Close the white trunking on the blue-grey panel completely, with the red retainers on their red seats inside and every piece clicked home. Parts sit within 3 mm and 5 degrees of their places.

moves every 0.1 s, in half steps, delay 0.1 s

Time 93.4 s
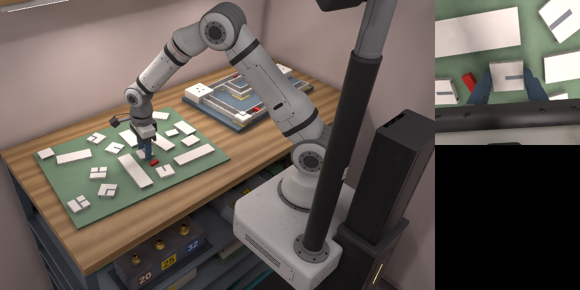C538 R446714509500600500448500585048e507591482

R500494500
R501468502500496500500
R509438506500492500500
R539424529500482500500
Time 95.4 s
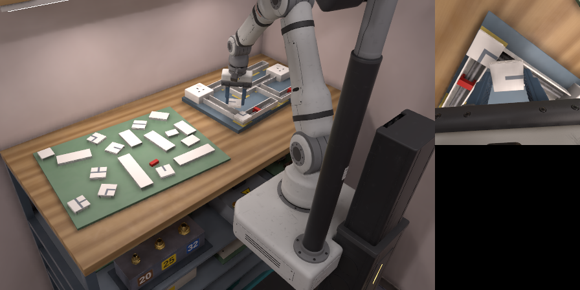C538 R527699571499600500400499507048e551579505

R609500585499464498500
R609502585502466499500
R607500586503466501500
R609500585502464499500
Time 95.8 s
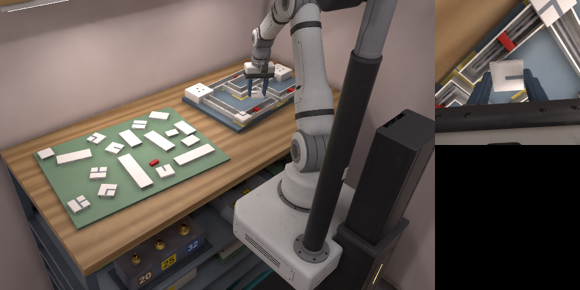C538 R550699589500600500402500482048e560583515

R609502585500464500500
R608502584500466500500
R608500584502466499500
R608500584502464499500
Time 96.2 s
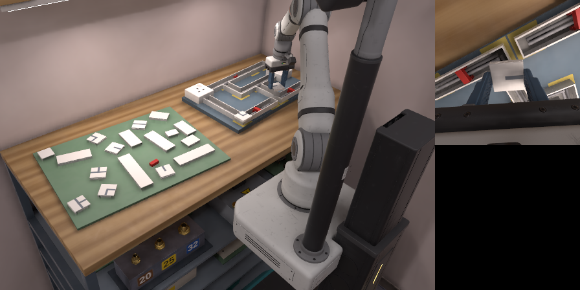C538 R572699606499600499409499458048e570592525

R606502585502464499500
R599506578502468499500
R588510568502472499500
R568512553502478499500
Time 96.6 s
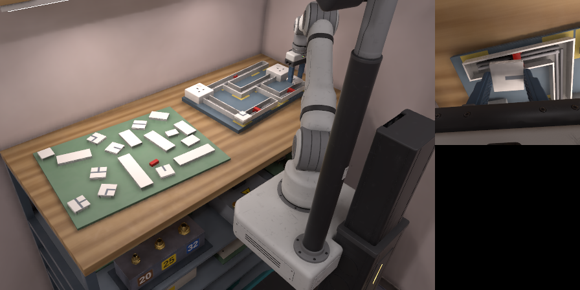C538 R593699622500600500422500438048e581605536

R549512539500484500500
R527508522500490500500
R514506510
R505502504503498501500
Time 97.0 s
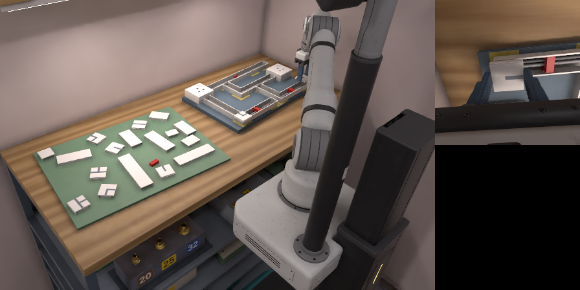C538 R602701629500600499429499430048e586616542

hold
hold
hold
R500512500
R501524502
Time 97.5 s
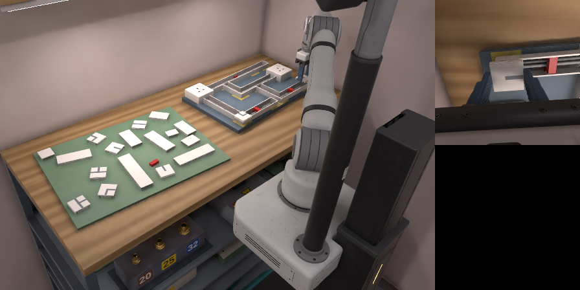C538 R602702630500600500429500430048e587616542

R503532501
R503532501
R502530499
R500530500
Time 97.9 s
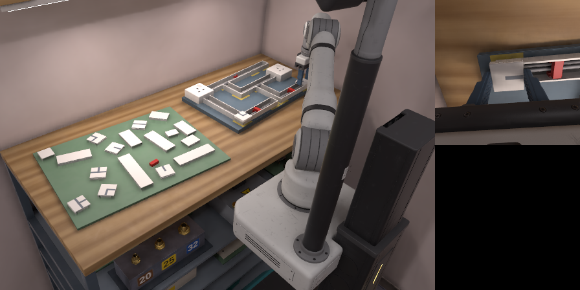C538 R603707630500600500429500430048e587619543

R501526502
R501524502
R501512502
R501498502
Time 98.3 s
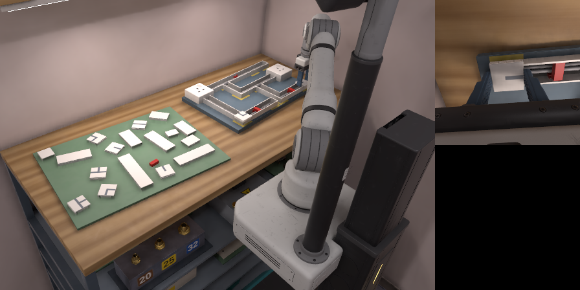C538 R603707629500600501429501430048e587619543

R501496502
R501494502
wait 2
R501494502498500501512
hold
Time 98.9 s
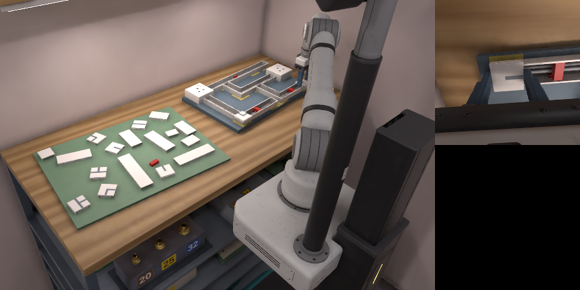C538 R603707629500600501429501430048e587619543

hold
hold
hold
hold
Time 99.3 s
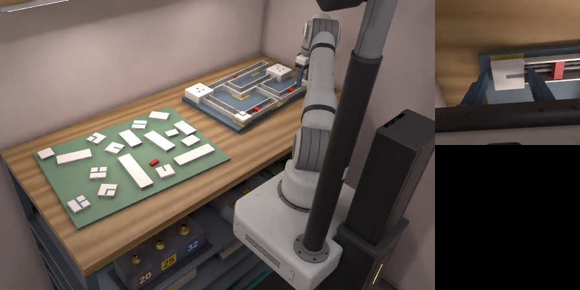C538 R603707630500600500429500430060e587619543

R494486495
R485462486
R461452464
R428464433
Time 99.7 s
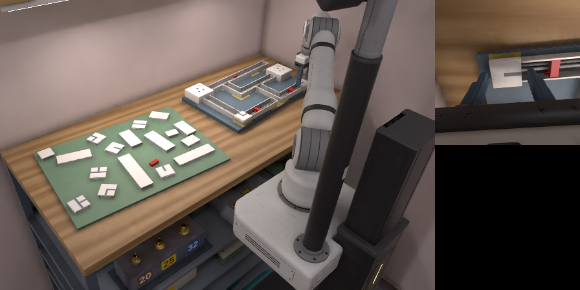C538 R602704629500600500429500430060e586616542

R403484411
R396494404
R397498403
R397498403
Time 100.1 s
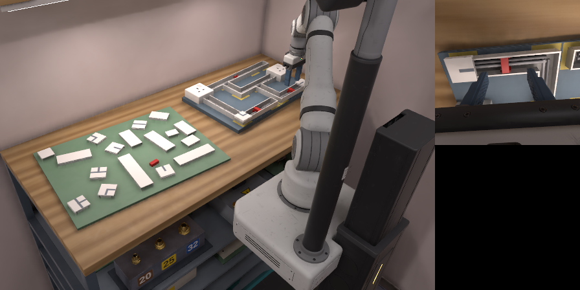C538 R584699613500600501429500430060e578598531

R396498401499502498500
R395500402
R396500404
R396500404
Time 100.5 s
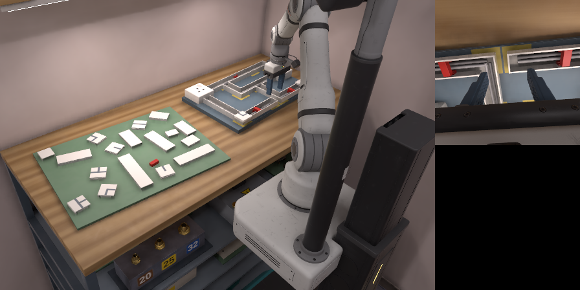C538 R563699593501600501428501430060e567586518

R397498403
R397498403
R396498404
R396500404
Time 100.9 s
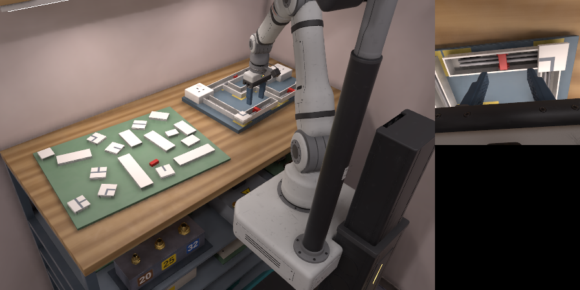C538 R542699573501600501428501430060e558578507

R396500404
R397500406498502501500
R396500404
R394498405
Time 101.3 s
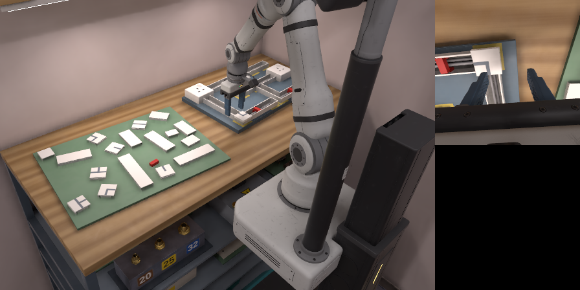C538 R521699554501600500428501431060e550574496

R394498405
R396500404
R394500405
R394500405
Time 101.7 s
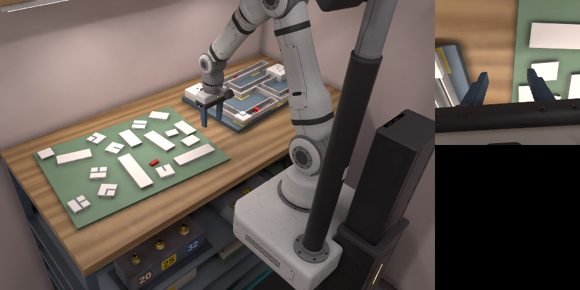C538 R500699534501600500428501431060e542573487

R394500405
R393500404
R393498404500502500500
R391500405
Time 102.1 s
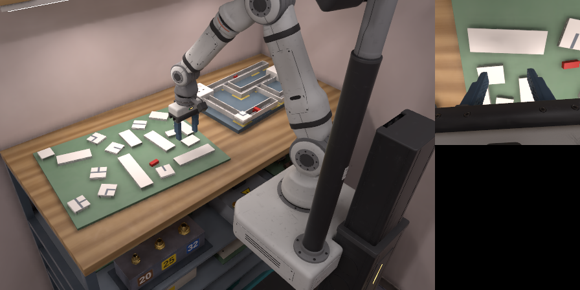C538 R479699515501600500428500431060e532574479

R393500404
R393500404
R393500404
R391500405
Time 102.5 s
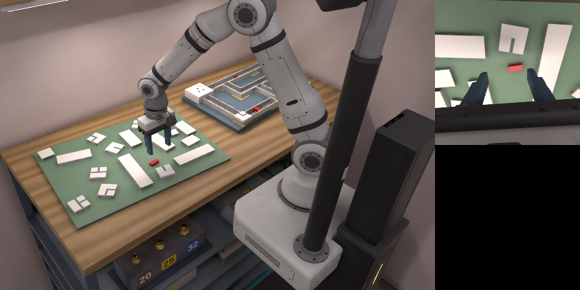C538 R458699495501600501427501432060e521577471

R391500405
R393500404
R393502404499502503500
R393502404
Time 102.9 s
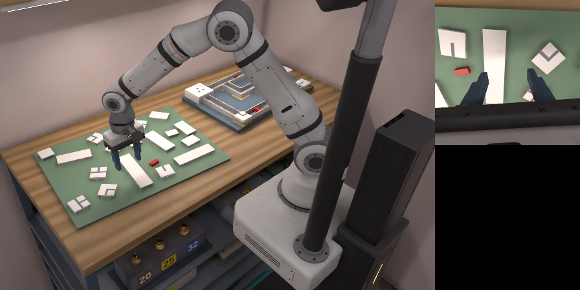C538 R436699475501600500427501432060e509585463

R396504408
R404506413
R418510425
R436514442
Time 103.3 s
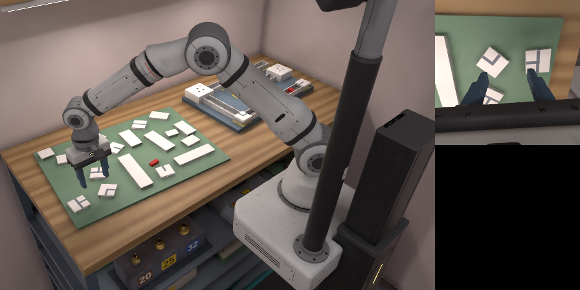C538 R416700456500600501426501432060e497596455

R459512465
R482506484
hold
hold
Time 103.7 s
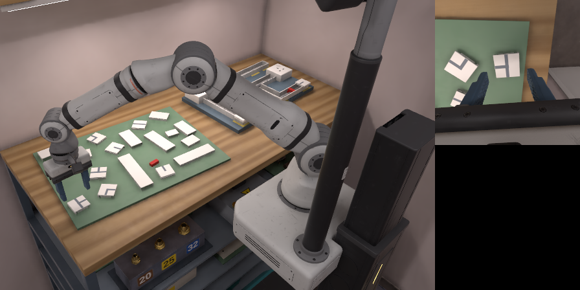C538 R406702448500600500426500432060e490604450

hold
R499522503
R501542504
R502554506500502500500
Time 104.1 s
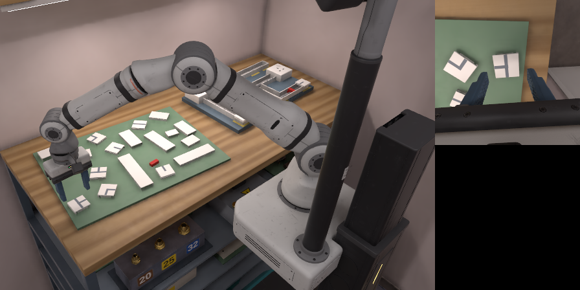C538 R406703448500600500426500432060e490604450

R501548504
R501536502
R502524499
R500512500
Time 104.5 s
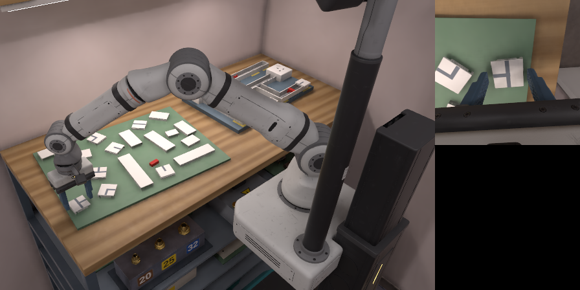C538 R407713449500600500426500433060e487608451

hold
R500500500
hold
R500498500500500500478
hold
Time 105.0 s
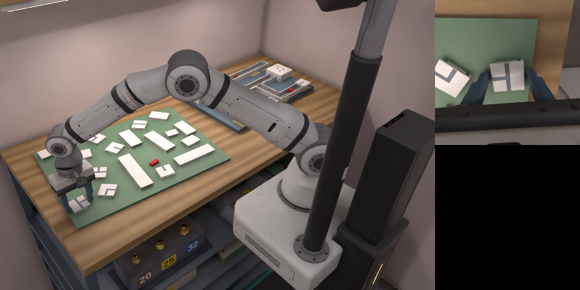C538 R407714449500600500426500433060e487609451

R500500500
hold
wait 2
R502494499
R503468501
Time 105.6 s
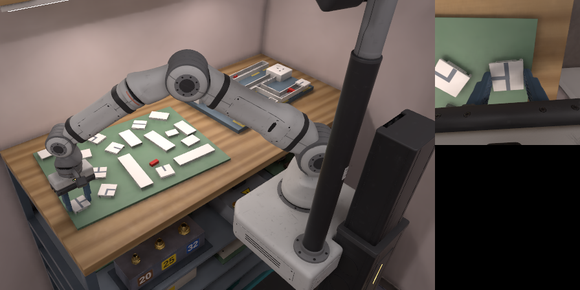C538 R406714449500600500426500433048e487609451

R508438509500504500500
R529422539500514500500
R556430571499522498500
R576456593499526498500
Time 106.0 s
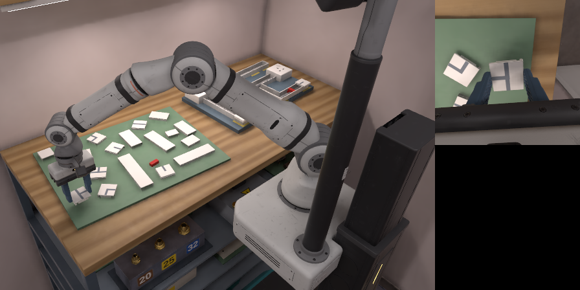C538 R409704452500600500423500436048e491602452

R585482604500526500500
R588496607502526499500
R588498607502526499500
R588498607502526499500
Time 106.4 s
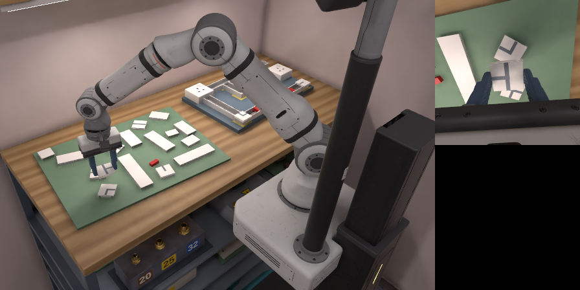C538 R425699472499600500413499451048e503590462

R588500607502526499500
R588500607500526500500
R588500607500526500500
R588498607501526497500
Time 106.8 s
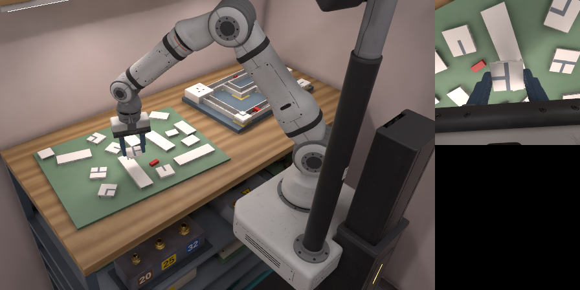C538 R443699494499600500405499468048e513583472

R588498607501526497500
R588498607502526499500
R588500607502526499500
R586500608502526499500
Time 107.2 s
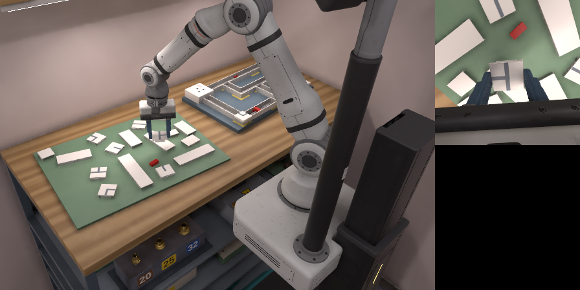C538 R461699516500600500401500486048e522579481

R586500608500526500500
R588500607500526500500
R588498607502526499500
R586500608502526499500
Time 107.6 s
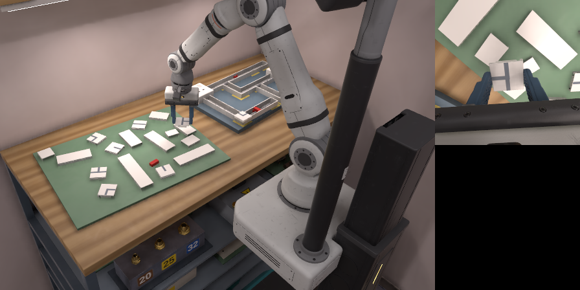C538 R479699538499600499400499505048e531579491

R586500608502526499500
R588500607502526499500
R586498608502526499500
R586500608502526499500
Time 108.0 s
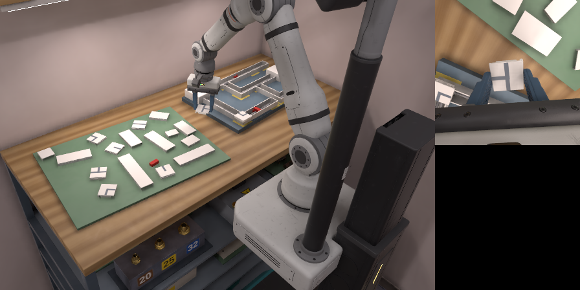C538 R497699559499600500403500523048e538580501

R587500610500526500500
R588500607500526500500
R588500607502526499500
R588500607502526499500
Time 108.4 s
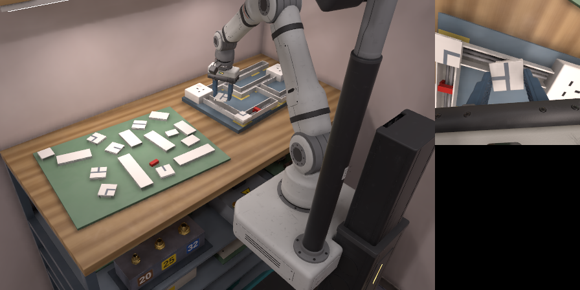C538 R515698582499600499409499541048e545586513

R586500608502526499500
R586502608500526500500
R585502607502524499500
R580506600502524499500
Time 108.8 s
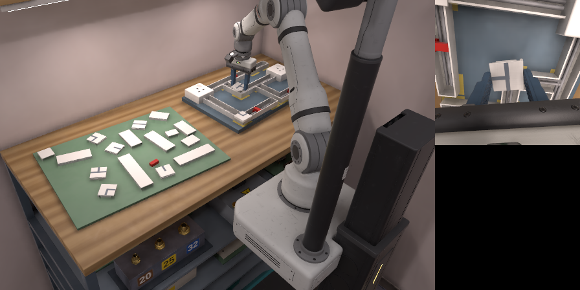C538 R533699603499600500418500557048e553594525

R571508587502522499500
R555512567500516500500
R540512548500512500500
R522510529
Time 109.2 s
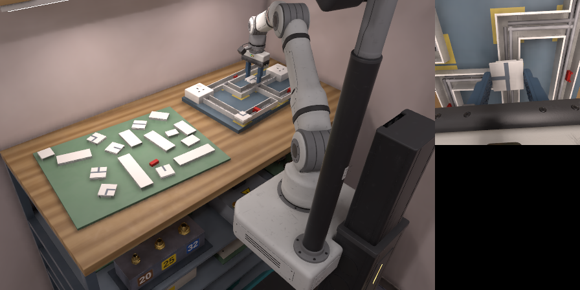C538 R548700621500600499427500568048e560607536

R510506515502504499500
R503502505
hold
hold
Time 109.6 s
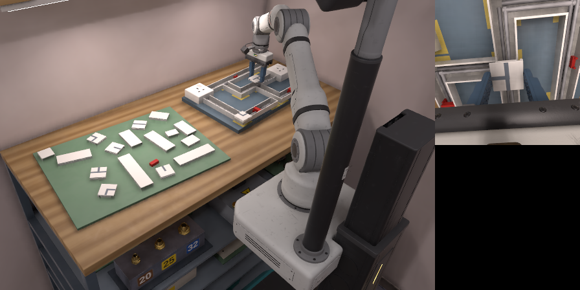C538 R551702625500600500430500571048e561611539

R499510498
R497522499
R497532499
R500530500
